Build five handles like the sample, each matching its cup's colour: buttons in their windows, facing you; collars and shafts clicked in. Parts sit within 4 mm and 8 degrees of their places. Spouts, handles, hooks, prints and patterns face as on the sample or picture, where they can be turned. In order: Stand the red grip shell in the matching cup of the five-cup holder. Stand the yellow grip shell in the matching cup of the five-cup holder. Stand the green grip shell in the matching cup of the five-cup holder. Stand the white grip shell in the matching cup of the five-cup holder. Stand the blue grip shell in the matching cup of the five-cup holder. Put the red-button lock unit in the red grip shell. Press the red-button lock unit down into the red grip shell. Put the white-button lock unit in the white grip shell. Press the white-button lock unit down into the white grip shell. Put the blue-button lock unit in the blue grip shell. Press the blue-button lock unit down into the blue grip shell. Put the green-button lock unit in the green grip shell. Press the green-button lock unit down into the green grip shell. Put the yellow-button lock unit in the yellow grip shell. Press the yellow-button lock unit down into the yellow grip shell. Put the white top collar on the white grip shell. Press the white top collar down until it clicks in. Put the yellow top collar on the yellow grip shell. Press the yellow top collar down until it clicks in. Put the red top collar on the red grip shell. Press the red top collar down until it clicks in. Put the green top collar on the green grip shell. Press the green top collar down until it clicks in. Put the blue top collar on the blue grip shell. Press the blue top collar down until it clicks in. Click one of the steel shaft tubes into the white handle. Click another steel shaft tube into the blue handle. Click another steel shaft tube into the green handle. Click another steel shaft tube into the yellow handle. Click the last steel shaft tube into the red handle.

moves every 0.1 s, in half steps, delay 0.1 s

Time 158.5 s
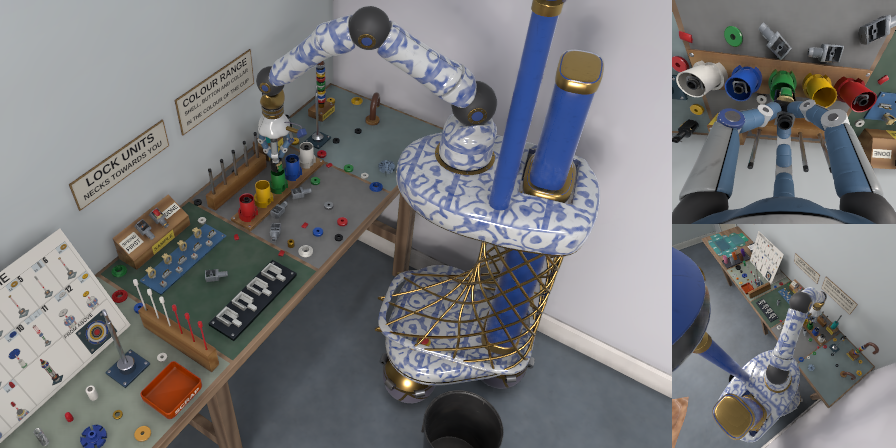C546 R458808616500600500414500448010t500487646i511507646m488507646e519696594

R501508506500490502500
R500508502
R500510498
R500510498
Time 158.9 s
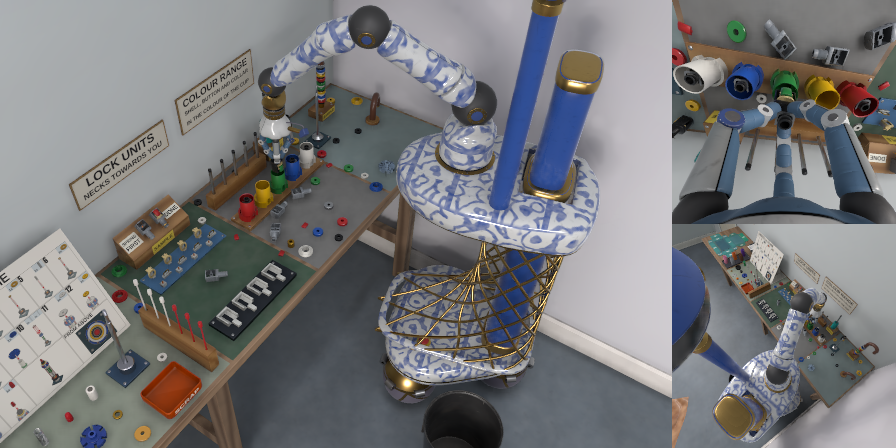C546 R458810617499600500418499443010t500487646i511507646m488507646e519697596

R500508500
R500506500
hold
hold
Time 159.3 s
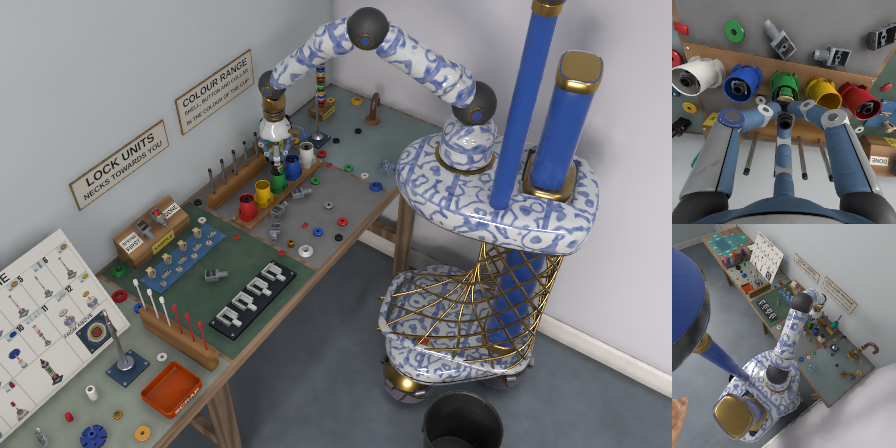C546 R458812616499600500418499443010t500487646i511507646m488507646e519697596

hold
R500508500
R500516500
R500520502
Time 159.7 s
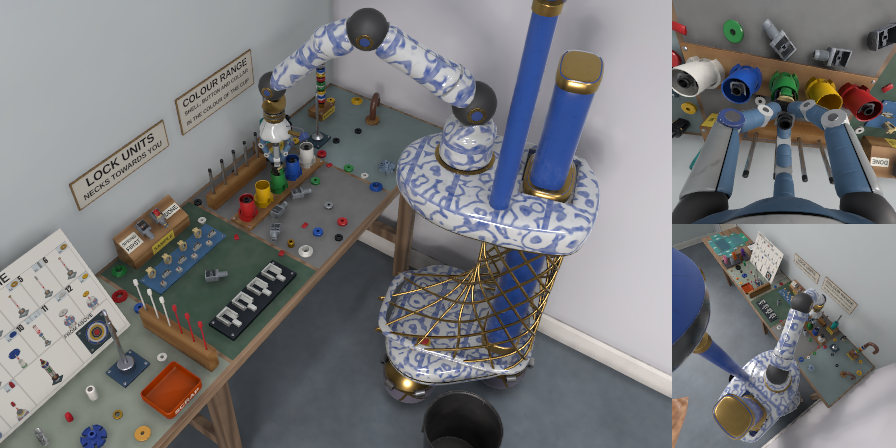C546 R458813616499600500418499443010t500487646i511507646m488507646e518698596

R500520502
R500518500
R500518500e492510492
R500516500e492510494
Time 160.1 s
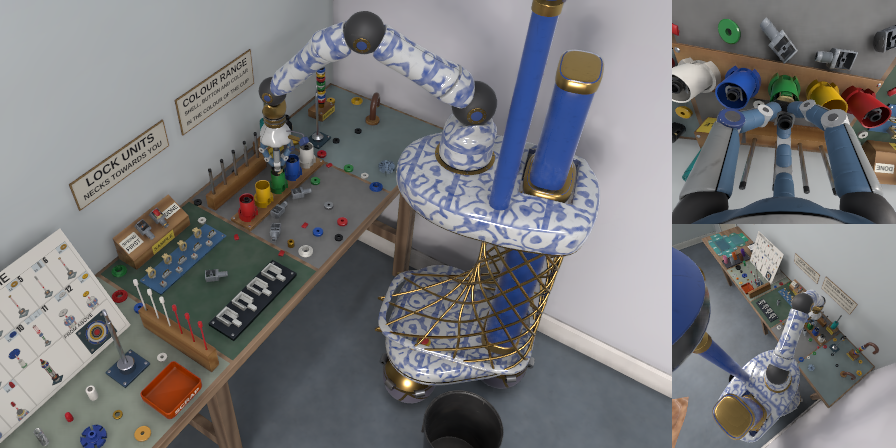C546 R458817616499600500418499443010t500487646i511507646m488507646e516701596

R500512500
hold
R500502500
hold
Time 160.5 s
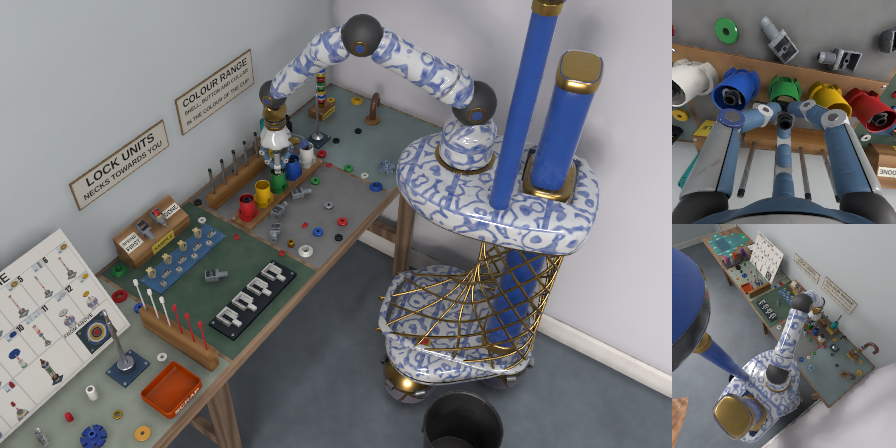C546 R458819617499600500418499443010t500487646i511507646m488507646e516702596

hold
Rt500505498i492496496m508497496
Rt500502500i497499499m503499499
Rt500499500i501500500m499500500
Rt500499500i501501500m499501500
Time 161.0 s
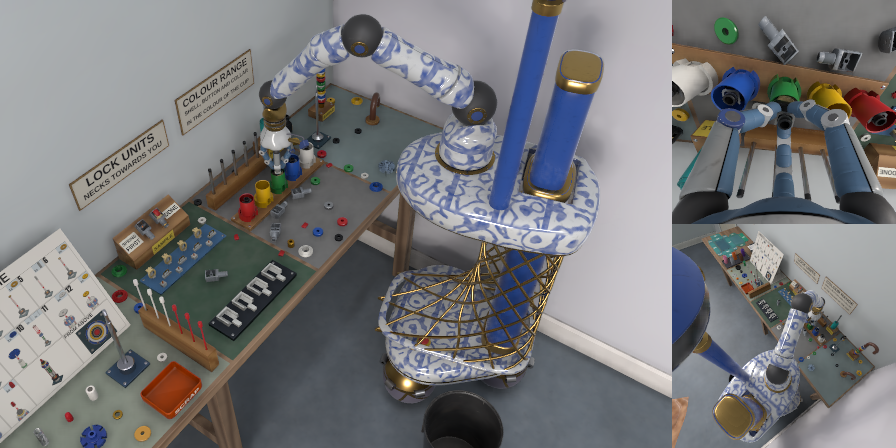C546 R458819616499600500418499443012t500487646i512507646m487507646e515702596

Rt500498500i501501500m499501500
Rt500498500i502501500m498501500
Rt500494500i506503500m495503500
Rt500490500i511506500m492505500
Rt500491500i512507500
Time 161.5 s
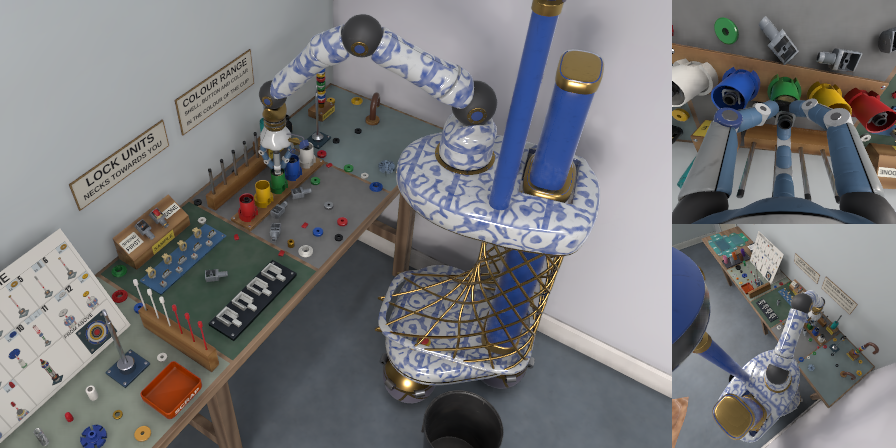C546 R458819616499600500418499443018t500483646i515508646m484509646e515702596

Ri506504500
Ri501501500
hold
hold
hold
